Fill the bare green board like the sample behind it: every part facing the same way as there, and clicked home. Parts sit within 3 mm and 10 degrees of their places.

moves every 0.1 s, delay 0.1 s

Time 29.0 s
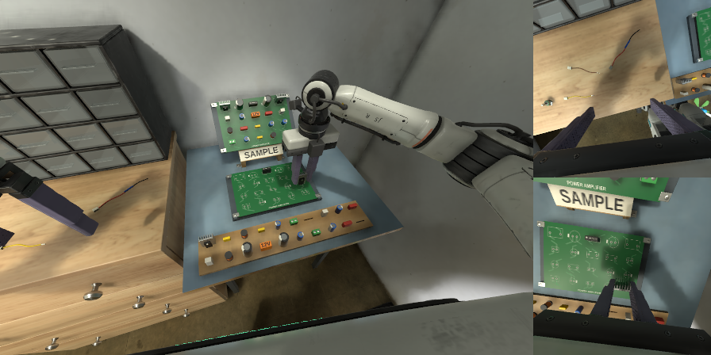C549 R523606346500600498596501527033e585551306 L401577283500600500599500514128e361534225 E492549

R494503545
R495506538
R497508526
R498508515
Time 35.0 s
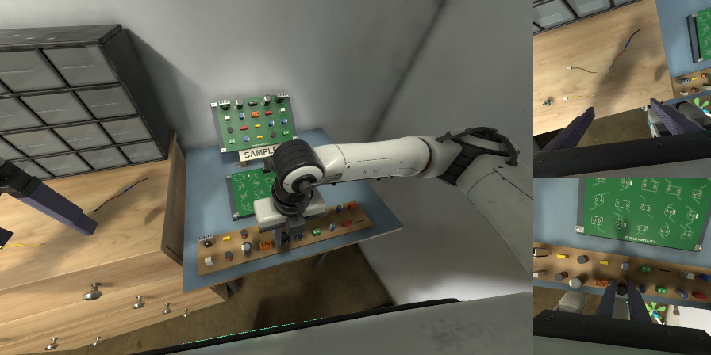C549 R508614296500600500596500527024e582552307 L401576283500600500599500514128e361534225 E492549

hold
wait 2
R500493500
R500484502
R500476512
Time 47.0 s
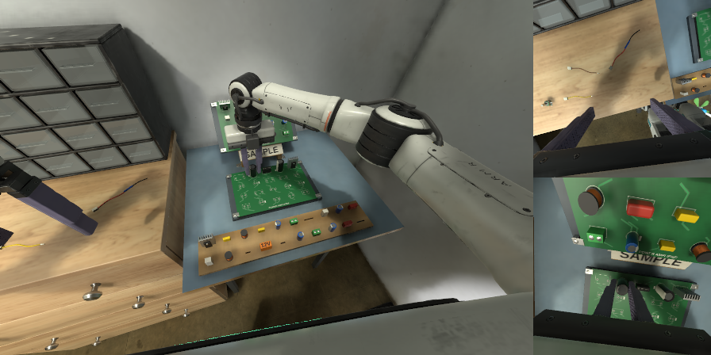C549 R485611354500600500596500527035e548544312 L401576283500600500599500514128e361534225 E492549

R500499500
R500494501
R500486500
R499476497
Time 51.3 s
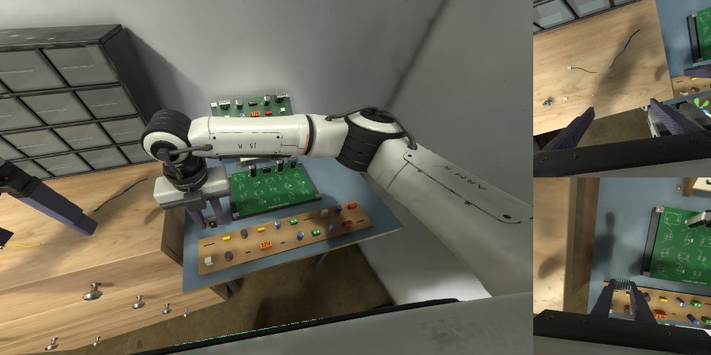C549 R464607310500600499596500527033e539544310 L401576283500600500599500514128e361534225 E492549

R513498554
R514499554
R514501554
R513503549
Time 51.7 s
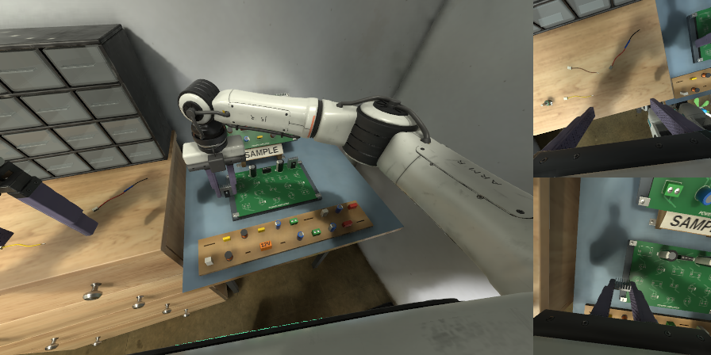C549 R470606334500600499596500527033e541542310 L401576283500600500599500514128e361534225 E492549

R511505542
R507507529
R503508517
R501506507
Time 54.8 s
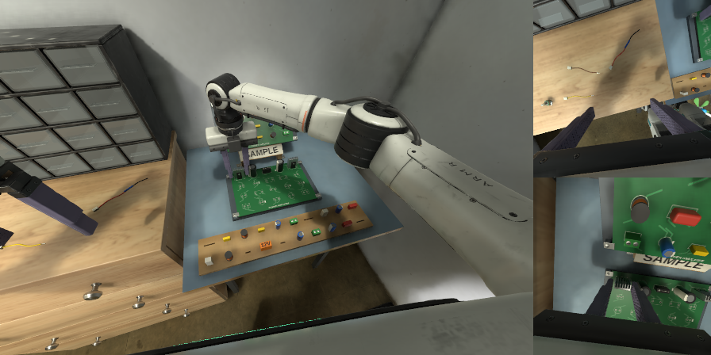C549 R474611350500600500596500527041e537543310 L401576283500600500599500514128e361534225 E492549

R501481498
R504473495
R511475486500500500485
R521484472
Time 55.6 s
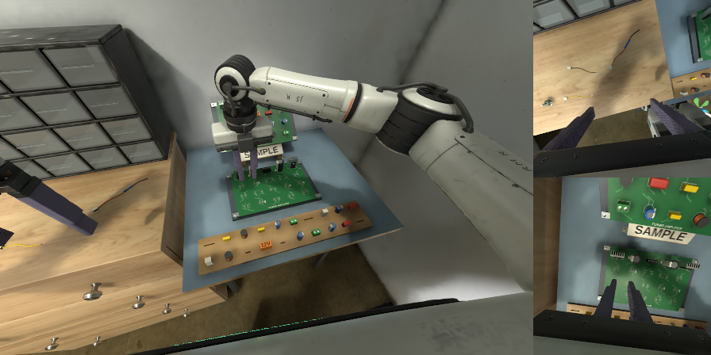C549 R486599333499600501596500527026e561540312 L401576283500600500599500514128e361534225 E492549

R529511460e532511496
R528512460
R526513463
R522514468
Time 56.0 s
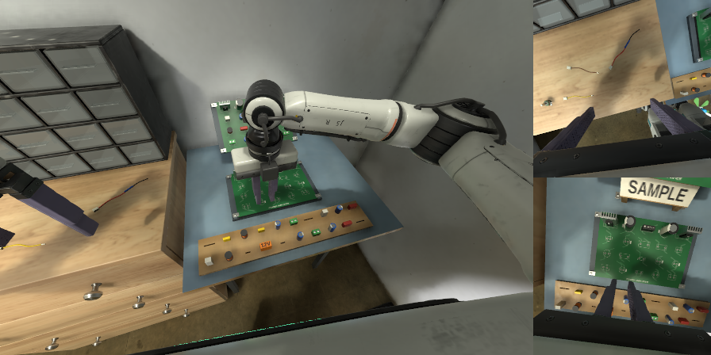C549 R499603316499600501596500527026e575545310 L401577283500600500599500514128e361534225 E492549

R516514476
R509512486
R504509493
hold
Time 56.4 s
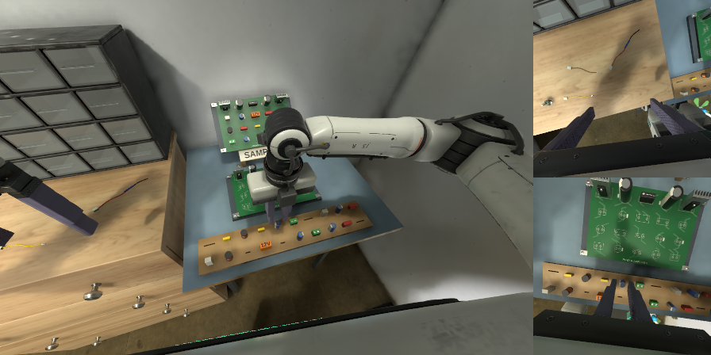C549 R505609307500600501596500527026e580548308 L401577283500600500599500514128e361534225 E492549

hold
R500500500
hold
R500504500
R500510500
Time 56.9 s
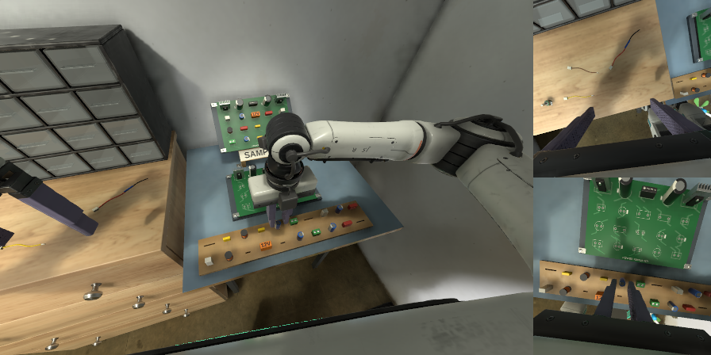C549 R505610307500600500596500527026e580548308 L401577283500600500599500514128e361534225 E492549

R500514500
R500515500
R501511500500500500474
R501506500
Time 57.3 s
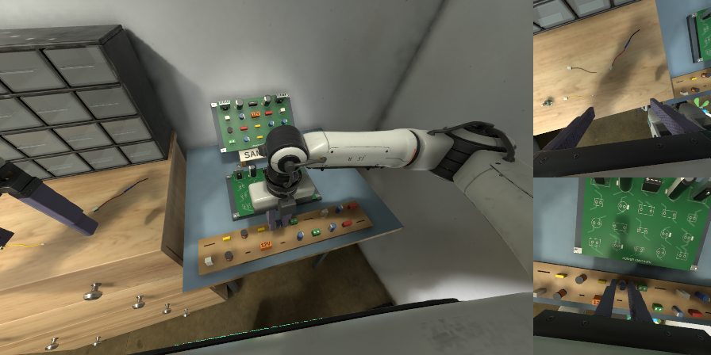C549 R505616307500600500596500527026e580551308 L401577283500600500599500514128e361534225 E492549

R500502500
hold
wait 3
R500497500
R499494501500497500500
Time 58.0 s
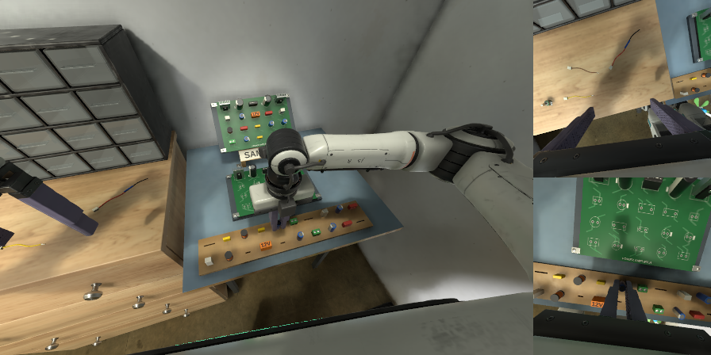C549 R505616307500600500596500527015e580551308 L401577283500600500599500514128e361534225 E492549

R498492504500479500500
R497492508500459500500
R494494514500450500500
R492495519500449500500
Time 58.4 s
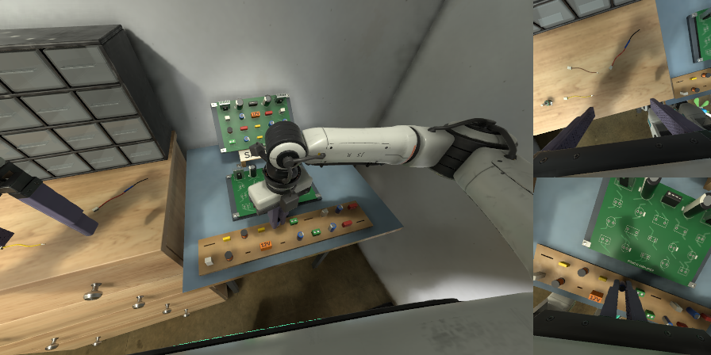C549 R504613309500600500577500563015e579548309 L401577283500600500599500514128e361534225 E492549

R490496523500448500500
R488497525500448500500
R488498526500448500500
R488498528501448501500
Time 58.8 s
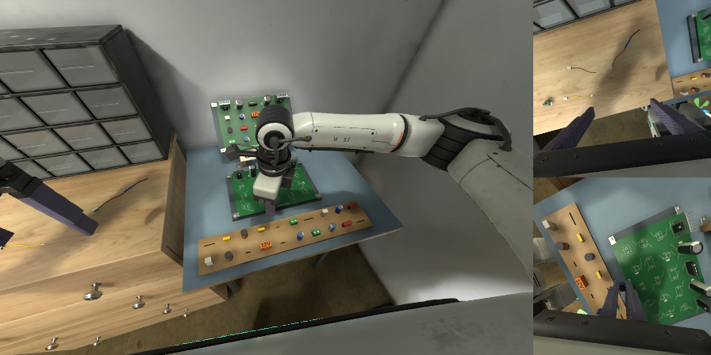C549 R499611319500600499510501599015e573545311 L401577283500600500599500514128e361534225 E492549

R488498528501448501500
R488498527501448500500
R488499526501448500500
R488500526500448500500
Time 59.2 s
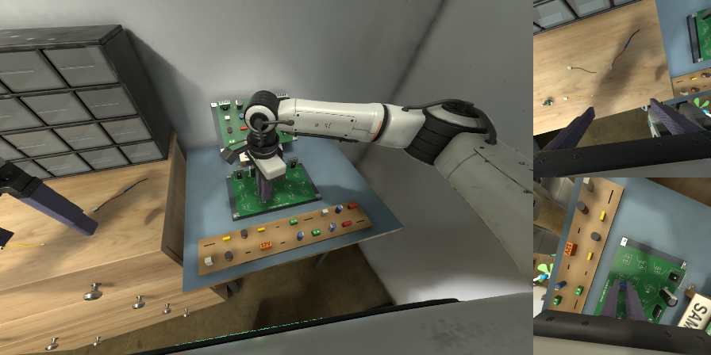C549 R494611331500600500437500577015e565543312 L401577283500600500599500514128e361534225 E492549

R490500523500448500500
R492500520501448501500
R493501516501448501500
R494501513501452500500
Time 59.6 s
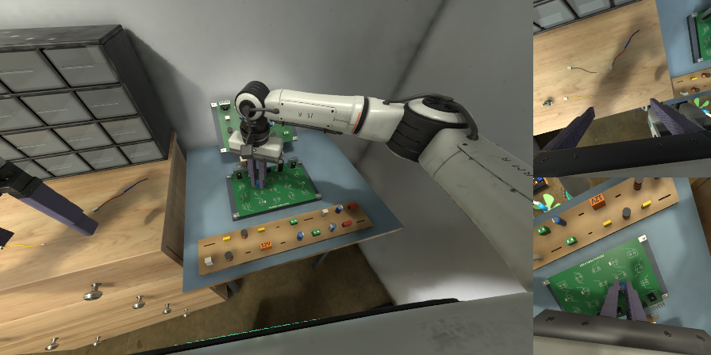C549 R490611341500600500401500510015e559542312 L401577283500600500599500514128e361534225 E492549

R496501509501470500500
R498502505501489500500
R499501502
hold
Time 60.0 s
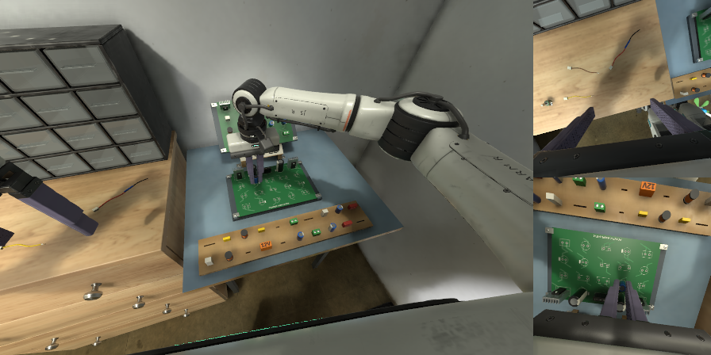C549 R488611344500600500404500473015e556542312 L401577283500600500599500514128e361534225 E492549

hold
R500502501
R500503501
R499505500
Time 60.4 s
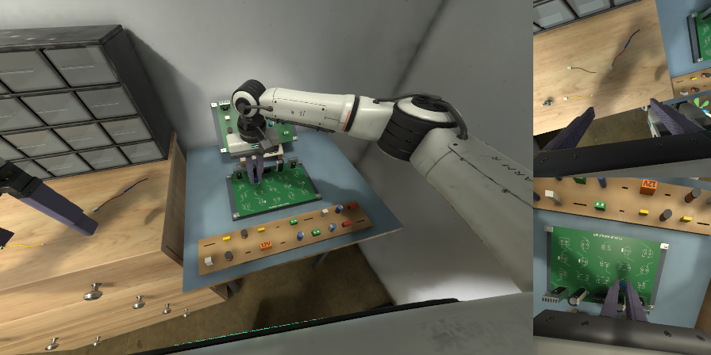C549 R488612345500600501404500474015e556542312 L401577283500600500599500514128e361534225 E492549

R499506500
R500504500
hold
hold
R500507500
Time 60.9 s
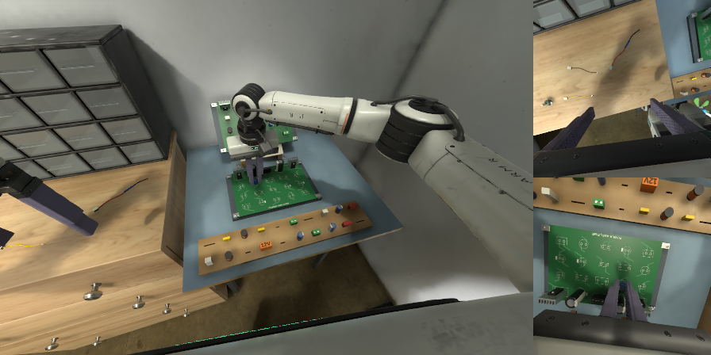C549 R488613345500600501404500474015e556543312 L401577283500600500599500514128e361534225 E492549

R500512500
R500513500
R500511500
R500505500
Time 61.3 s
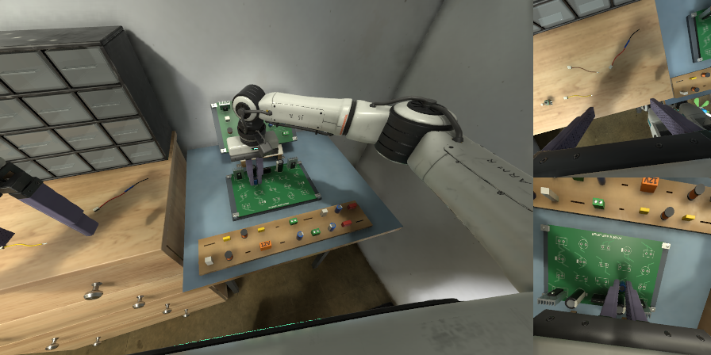C549 R488614345500600501403500474015e556543313 L401577283500600500599500514128e361535226 E492549

R500499500
R500497500
hold
hold
hold
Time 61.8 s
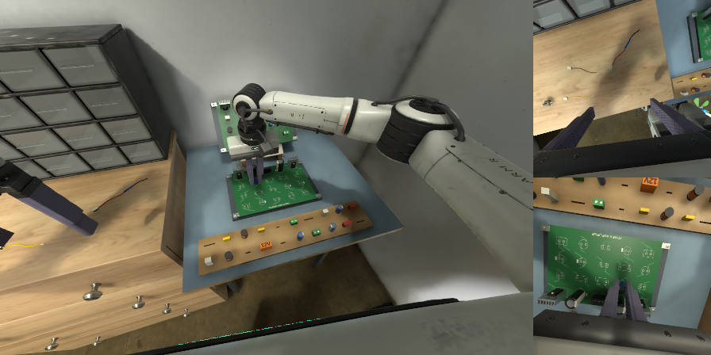C549 R488614344500600500403500474015e556543312 L401577283500600500599500514128e361534225 E492549

R500497500500500500511
hold
hold
hold
R500500500
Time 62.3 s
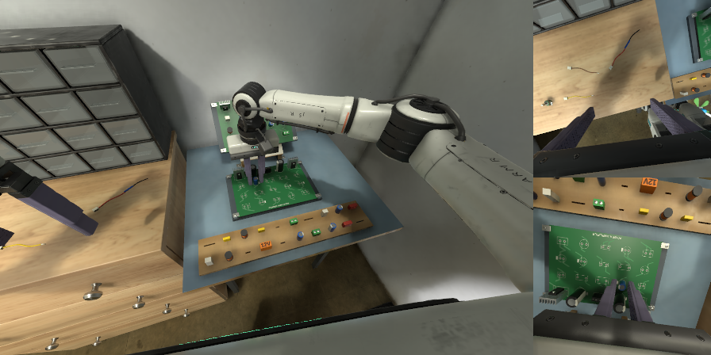C549 R488613345500600500403500474026e556543312 L401577283500600500599500514128e361534225 E492549

R500493500
R500485498
R502478487
R505477473500500500514
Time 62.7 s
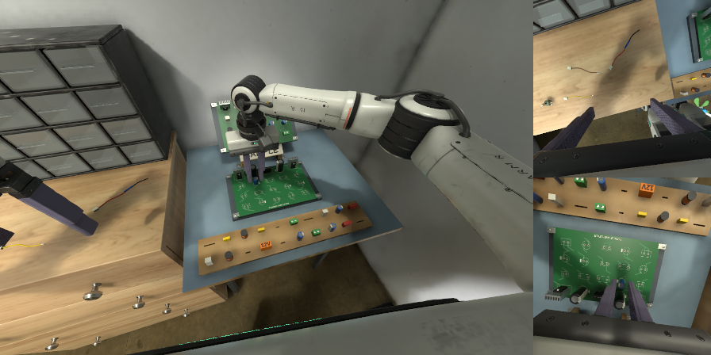C549 R488607342500600500404500474026e558540312 L401577283500600500599500514128e361534225 E492549

R507482460
R508490451
R509497446
R509501445
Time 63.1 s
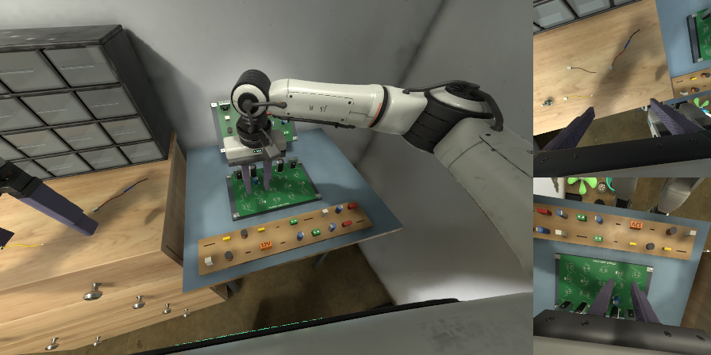C549 R492602322499600502403500474040e567538312 L401577283500600500599500514128e361534225 E492549

R509505445
R509509447
R508513452
R506515460
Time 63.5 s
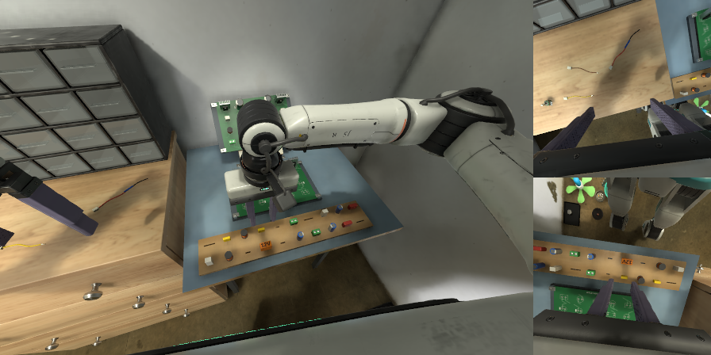C549 R495605300499600501403500474040e570540312 L401577283500600500599500514128e361534225 E492549

R504515474
R502514487
R501508495
R500503498
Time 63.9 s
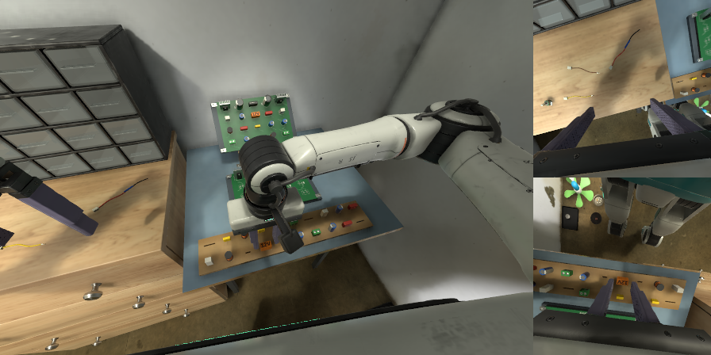C549 R497610293500600501403500474040e570543311 L401577283500600500599500514128e361534225 E492549

hold
hold
R500506500
R500512500
R500514500
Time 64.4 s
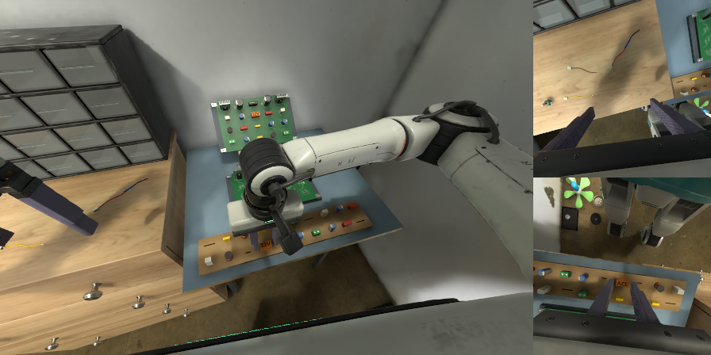C549 R497612293500600500403500474040e570545311 L401577283500600500599500514128e361534225 E492549

R500511500500500500461
R500507500
R500503500
hold
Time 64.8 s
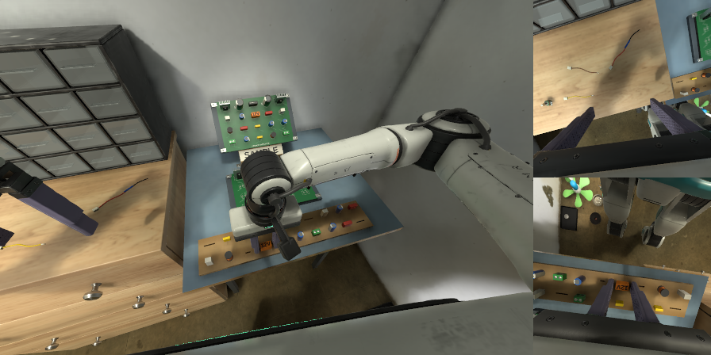C549 R497616293500600500404500474028e569547311 L401577283500600500599500514128e361534225 E492549

hold
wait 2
R500493500
R500485503
R501482515
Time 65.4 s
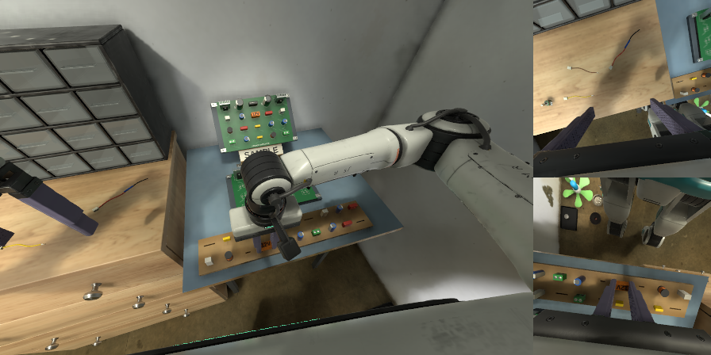C549 R497614293500600500403500474028e570545311 L401577283500600500599500514128e361534225 E492549

R502484530
R502490543
R503496550
R503499554
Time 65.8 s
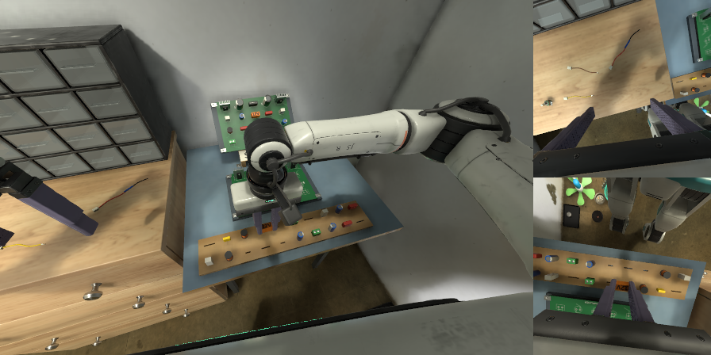C549 R497608307500600500404500474028e573542311 L401577283500600500599500514128e361534225 E492549

R503500554
R503502554
R503504553
R502504548
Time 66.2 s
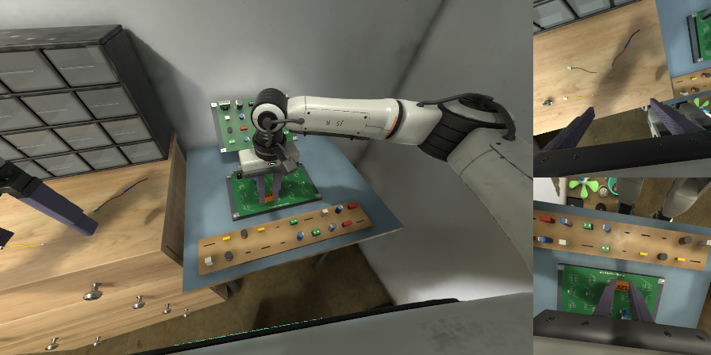C549 R499609331500600499403500474028e571541311 L401577283500600500599500514128e361534225 E492549

R502505541
R501505529
R501505518
R500503508
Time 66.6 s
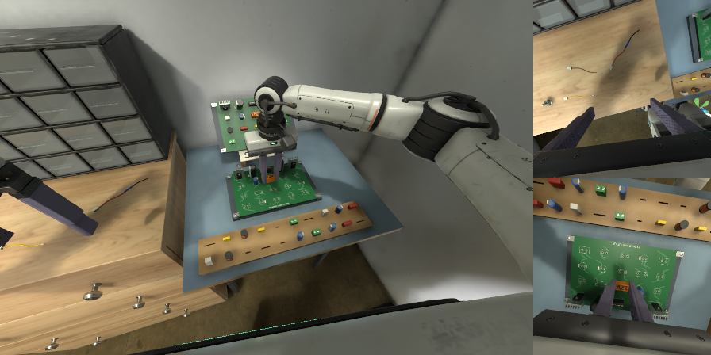C549 R500611346500600500403500474028e566542312 L401577283500600500599500514128e361534225 E492549

hold
hold
R500500500
hold
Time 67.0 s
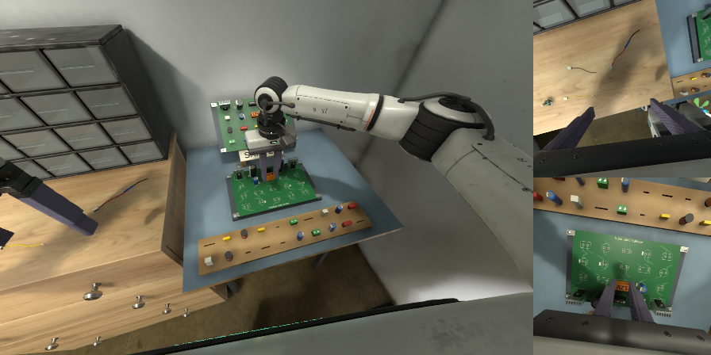C549 R500611348500600500404500474028e566542312 L401577283500600500599500514128e361534225 E492549

R500501500
R500503500
R500505500
R500506500
R500504500
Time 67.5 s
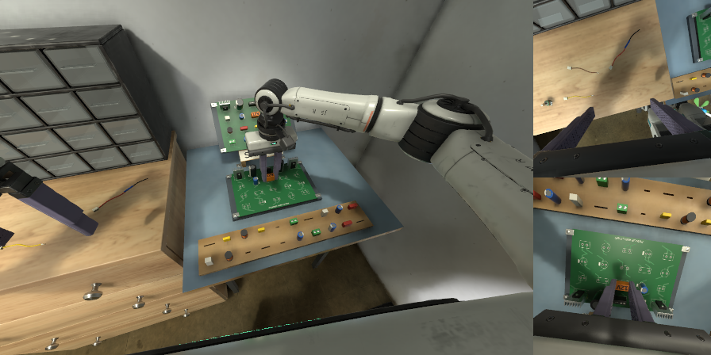C549 R500613348500600500403500474028e566543312 L401577283500600500599500514128e361534225 E492549

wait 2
R500507500
R500512500
R500513500
R500511500
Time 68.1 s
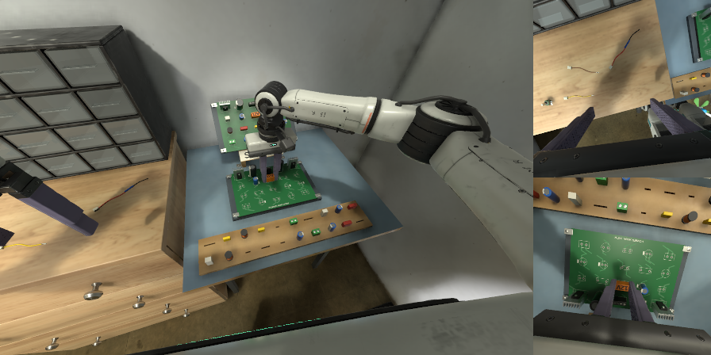C549 R500614348500600501404500474028e566543312 L401577284500600500599500514128e361535226 E492549

R500505500
R500499500
R500497500
hold
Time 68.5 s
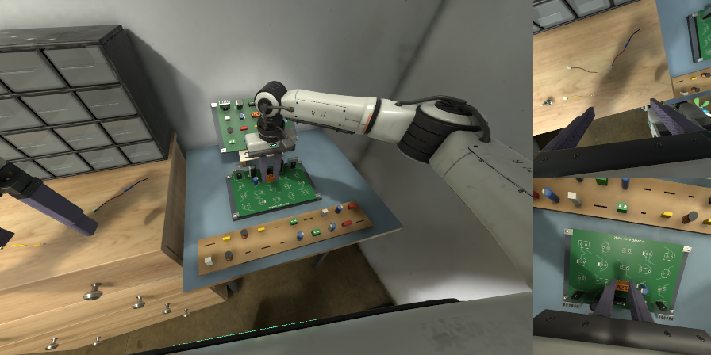C549 R500613347500600500403500474028e566543312 L401577283500600500599500514128e361534225 E492549

hold
hold
R500497500500500500510
hold
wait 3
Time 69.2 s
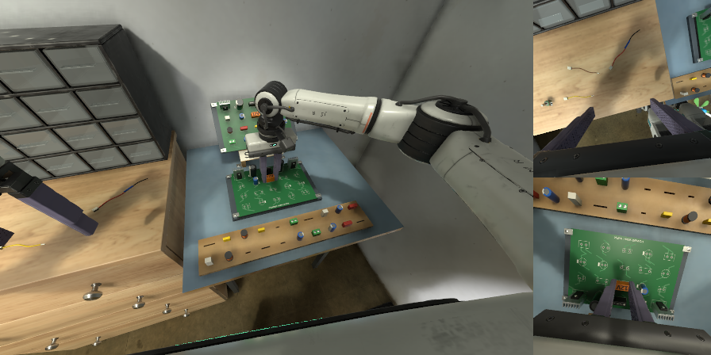C549 R500614347500600500403500474029e566543312 L401577283500600500599500514128e361534225 E492549

hold
R500500499
R501495500
R503487498
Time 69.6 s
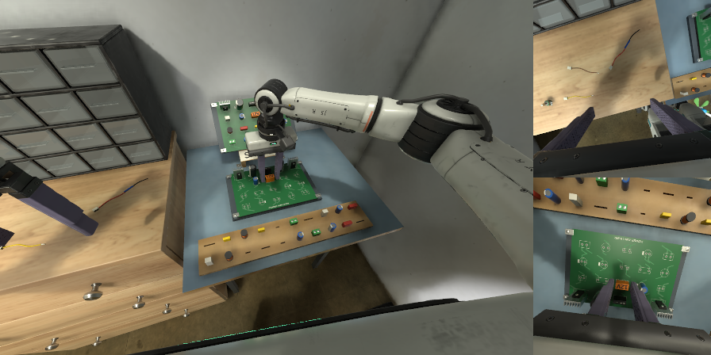C549 R500612348500600500403500474038e566542312 L401577283500600500599500514128e361534225 E492549

R512482490
R522481482500500500487
R532484475
R537489470e544491488
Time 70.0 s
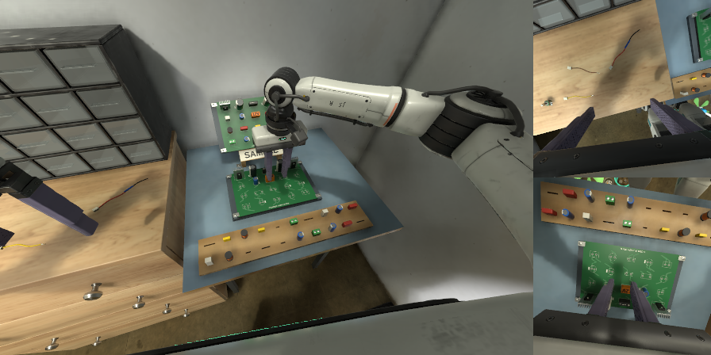C549 R509604341500600501403500474038e578539310 L401577283500600500599500514128e361534225 E492549

R540494468e543494485
R540498467
R540502467
R540506468
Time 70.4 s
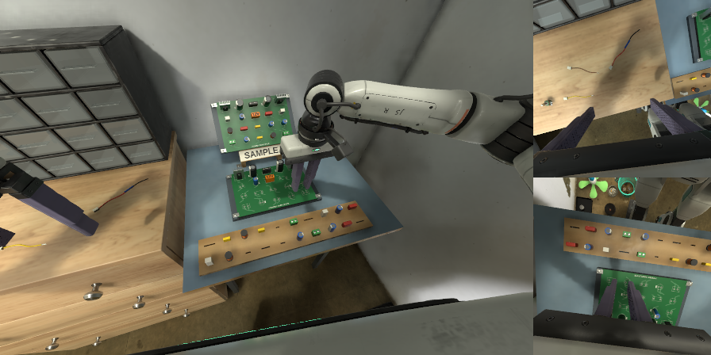C549 R526603327499600502403500474025e597538302 L401577283500600500599500514128e361535225 E492549

R535510471
R528513476
R518514485
R509512493
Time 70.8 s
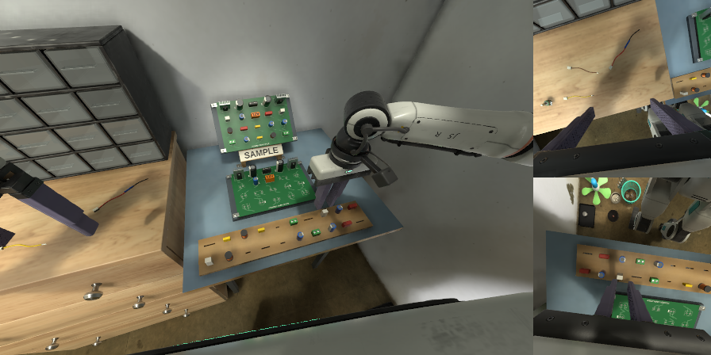C549 R538608317499600501403500474025e610540292 L401577283500600500599500514128e361535225 E492549

R503507497
hold
hold
hold
R500507501
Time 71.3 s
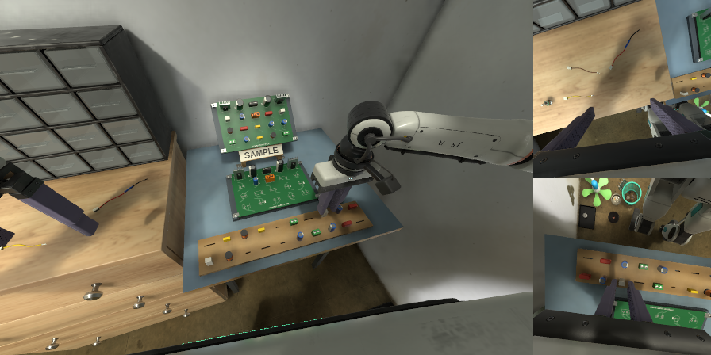C549 R539609316500600500403500474025e610541292 L401577283500600500599500514128e361535225 E492549

R500514501
R500516500
R500514500500500500475
R500509500
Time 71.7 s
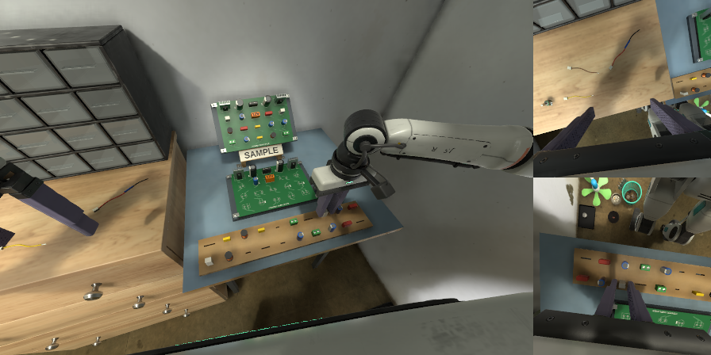C549 R539615316500600500403500474025e610543292 L401577283500600500599500514128e361535225 E492549

R500504500
hold
hold
hold
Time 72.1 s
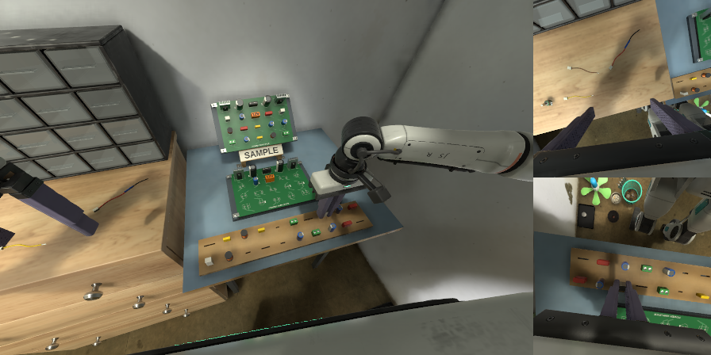C549 R539617316500600500403500474014e610544292 L401577283500600500599500514128e361535225 E492549

hold
R500492500
R499485502
R494483514
R488485528
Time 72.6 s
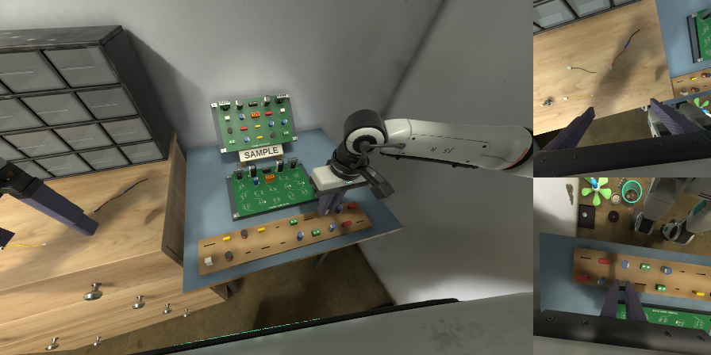C549 R538612319500600500403500474014e609542293 L401577283500600500599500514128e361535225 E492549

R484490539e475494520
R481494546e470493522
R480497548e468496521
R480499548e466501519
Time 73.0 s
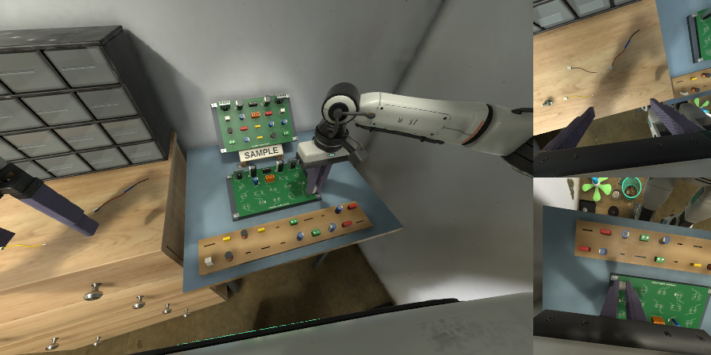C549 R530608337500600499403500474014e596539302 L401577283500600500599500514128e361534225 E492549

R482502543e466502517
R485506536
R490509525
R495509514
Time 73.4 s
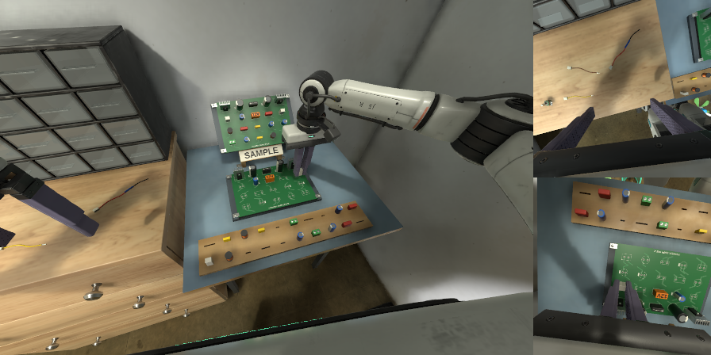C549 R523610353500600499403500474014e584541308 L401577283500600500599500514128e361535225 E492549

R498506506
hold
hold
hold
R501502500
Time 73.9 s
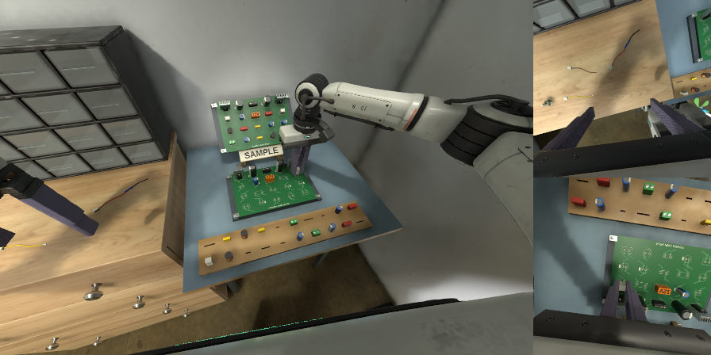C549 R523612354500600500403500474014e582542308 L401577283500600500599500514128e361535225 E492549

R501504500
R500506500
R500506500
R500504500
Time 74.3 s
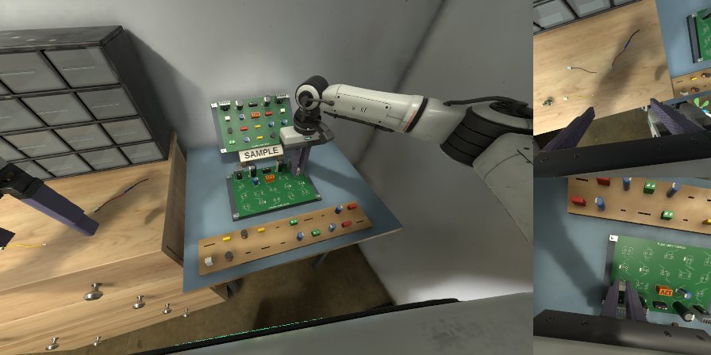C549 R523614354500600500403500474014e582543308 L401577283500600500599500514128e361535225 E492549

hold
hold
R500507500
R500512500
R500513500
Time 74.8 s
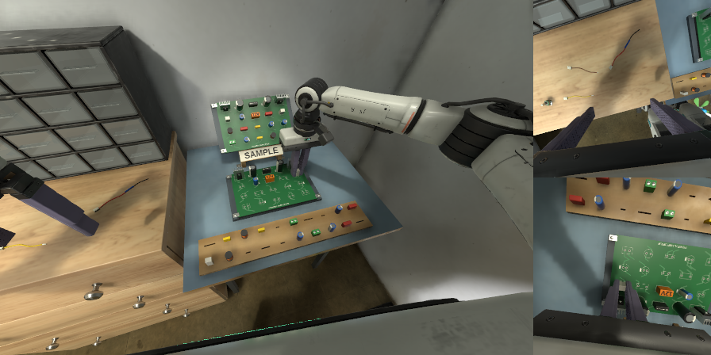C549 R523614355500600501403500474014e582543309 L401577283500600500599500514128e361535226 E492549

R501511500
R501505500
R501499500
R500498500
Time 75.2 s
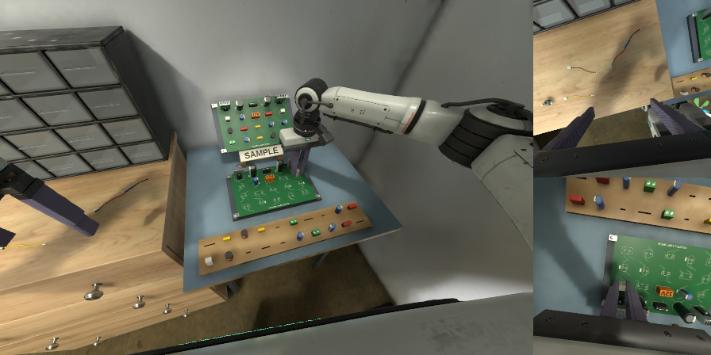C549 R523614354500600500403500474014e583543308 L401577283500600500599500514128e361535225 E492549

hold
hold
hold
R500498500500500500510
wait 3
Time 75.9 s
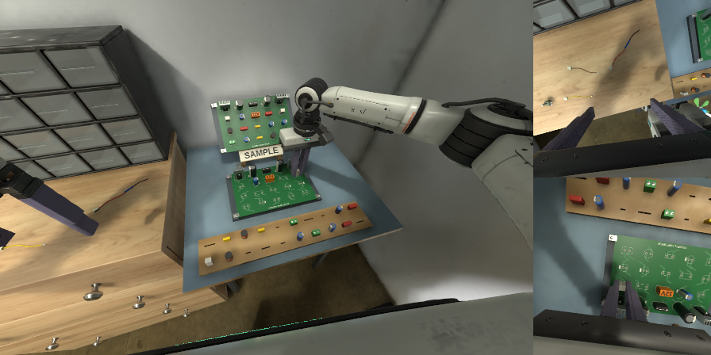C549 R523614354500600500403500474014e583543308 L401577283500600500599500514128e361535225 E492549

hold
hold
R500499500
R500493500
